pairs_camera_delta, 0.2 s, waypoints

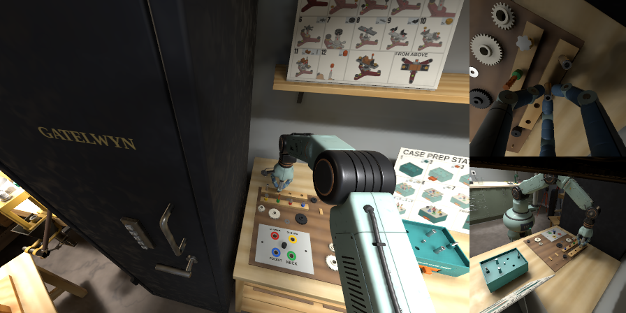R 211 143 829, 0 76 65, 29 -62 73, 14, tips 0 -14 147, 13 8 147, -14 8 147. Base. Camera 1567, 0 -76 -65

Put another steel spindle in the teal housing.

rotation rx=+0.0 ry=-0.1 rz=+0.0 grip=-14 thumb thumb_x=+0 thumb_y=+6 thumb_z=+0 index index_x=-5 index_y=-3 index_z=+0 middle middle_x=+5 middle_y=-3 middle_z=+0 | base forward=+0 left=+0 turn_left=+0.0
